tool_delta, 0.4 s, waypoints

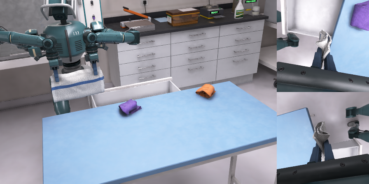R -491 625 1437, 2 100 -9, -30 9 95, 9. L -284 624 1504, 4 100 -8, 30 -9 -95, 9. Base. Camera 1648, -2 45 89, 100 5 0

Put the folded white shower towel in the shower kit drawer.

R499500500500500500495 L501500500500500500496 B500546500
